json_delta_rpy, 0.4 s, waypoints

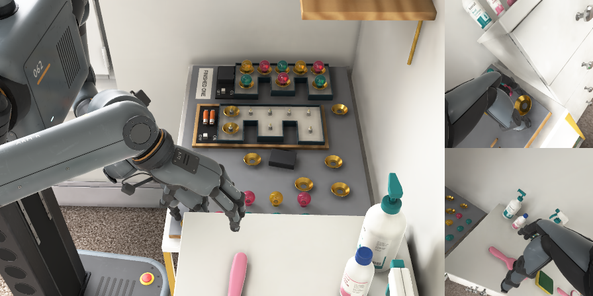R 450 -241 1162, -1 -1 -100, 100 1 -1, 96, tips 17 -13 122, 29 106 123, 6 107 125, -18 107 121. L 366 -24 813, 4 -1 -100, -97 24 -5, 36, tips 16 -11 124, 27 -81 125, 6 -44 75, -13 -40 66. Camera 586 -766 1850, -13 68 -72, 99 15 -3

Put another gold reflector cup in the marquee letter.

{"right": {"position": {"x": -0.2, "y": -0.2, "z": 0.0}, "rotation": {"roll": 0.0, "pitch": 0.0, "yaw": 0.2}, "thumb": {"thumb_x": 0.0, "thumb_y": 0.1, "thumb_z": 0.0}, "index": {"index_x": 0.0, "index_y": -0.1, "index_z": 0.0}, "middle": {"middle_x": 0.0, "middle_y": -0.1, "middle_z": 0.0}, "ring": {"ring_x": 0.0, "ring_y": -0.1, "ring_z": 0.0}}, "left": {"position": {"x": -0.4, "y": 0.6, "z": 0.8}, "rotation": {"roll": 0.0, "pitch": 0.1, "yaw": 0.0}, "grip": 0.30, "thumb": {"thumb_x": 1.0, "thumb_y": -5.0, "thumb_z": 0.0}, "index": {"index_x": 0.0, "index_y": 5.0, "index_z": 0.0}, "middle": {"middle_x": 0.0, "middle_y": 0.4, "middle_z": 0.0}, "ring": {"ring_x": 0.0, "ring_y": 0.0, "ring_z": -0.4}}}
